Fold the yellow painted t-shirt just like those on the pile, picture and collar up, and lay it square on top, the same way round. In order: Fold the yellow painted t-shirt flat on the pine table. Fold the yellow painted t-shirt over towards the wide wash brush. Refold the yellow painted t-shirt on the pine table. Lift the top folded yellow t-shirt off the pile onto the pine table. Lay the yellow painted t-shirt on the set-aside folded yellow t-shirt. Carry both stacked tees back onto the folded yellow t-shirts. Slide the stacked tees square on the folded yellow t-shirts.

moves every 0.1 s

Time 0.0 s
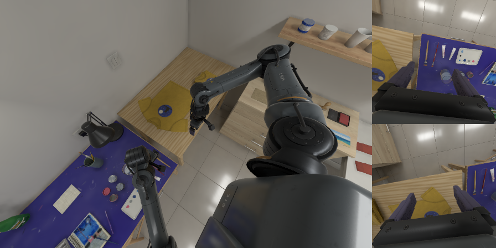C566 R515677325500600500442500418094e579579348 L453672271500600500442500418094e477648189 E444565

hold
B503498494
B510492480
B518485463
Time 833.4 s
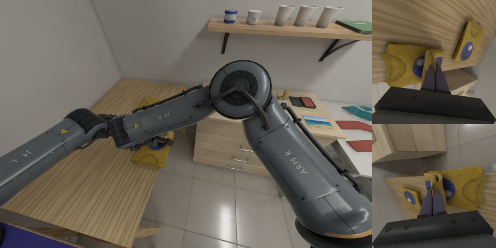C551 R467631338512586550481552417006e523537297 L434631346512586550519448583007e409551240 E470550

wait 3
L500500500
hold
hold
R499502498 L499502498
R499506494501500500500 L499506494501500500500
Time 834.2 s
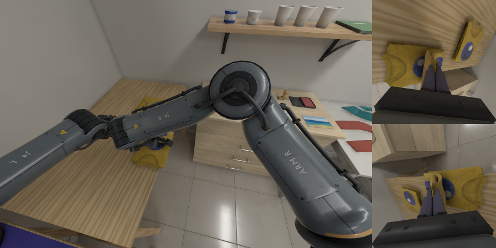C551 R467631338512586550481552417006e523537297 L434631345512586551519448583007e408552239 E470550

R499509491502500500500 L499508491
R498509490 L499509491502500499500
R498509491501500499500 L498509492
R498509492501500499500 L498508492
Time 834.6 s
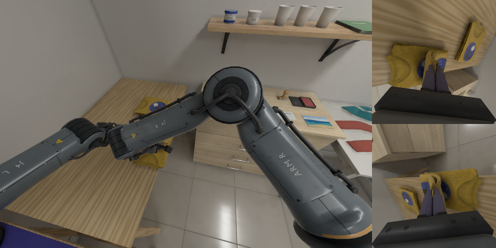C551 R466635334512585552481553418006e520539297 L433635341512584552519446582007e404553236 E470550

R499509492502500500500 L498508492502500500500
R499509492502500500500 L498509492
R499509492 L498509492
R498508493501500500500 L499508493501500500500
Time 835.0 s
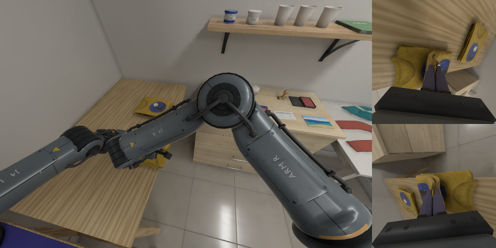C551 R465639330512584554481555419006e518541296 L432639337512584554519445581007e400555234 E470550

R498508493502500500500 L499508494502500499500
R499509493 L498509493
R499509493502500499500 L498509493502501500500
R499508494 L498508494
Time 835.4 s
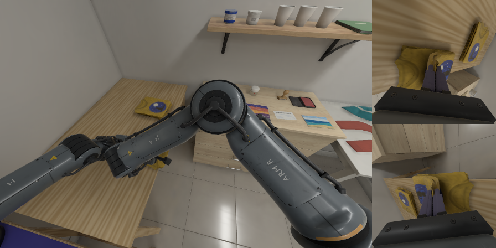C551 R465643327513582556481557420006e515544295 L431643334513582556519443580007e397557231 E470550

R498508493 L499508494501500500500
R499508494501500500500 L499508494502500499500
R499508494502500500500 L498509494
R498509494 L498509493501500500500
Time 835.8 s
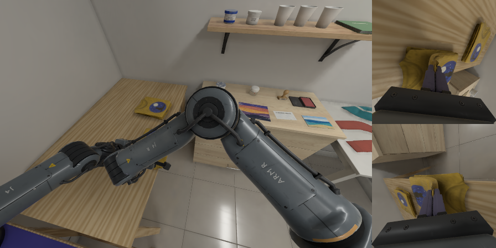C551 R464647324513581557482559421006e512546294 L431647332514581557519441579007e394560229 E470550

R499509494502500499500 L498508494502500500500
R499508495e492504494 L499508495e496502496
R499508495501500500500e493504495 L499509495
R499508495501500500500e494505496 L499508496501500500500
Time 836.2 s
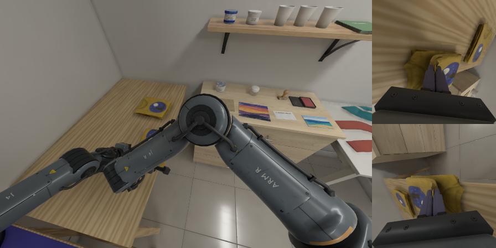C551 R463651322514580559482560422006e509549292 L430651329514580558519440578007e393561227 E470550

R499509495 L499509495
R499509495501500500500 L499509495501500500500
R499509495 L499509495
R499509496 L499509496501500499500
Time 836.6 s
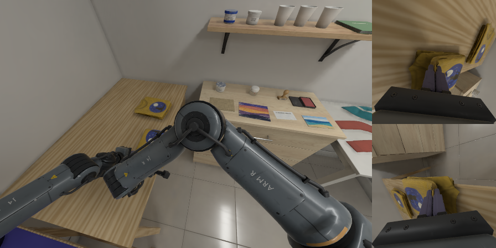C551 R463655319514579559482561423006e507552291 L430655327514579559518439577007e392564226 E470550

R499508497501500500500 L499508497
R499507497 L499507497501500500500
R500506497 L500506497
R500505498 L500506498
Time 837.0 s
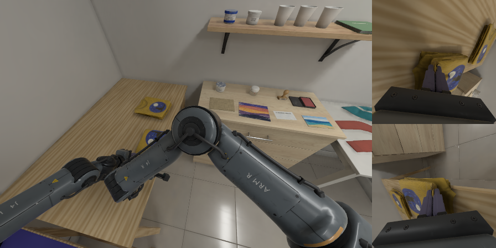C551 R463658318514579560482561423006e505554290 L430658326514579560518438577007e391566225 E470550

R500504498 L499505499
R500504499 L499504499
R500504499 L499503498
R500503499 L500503499
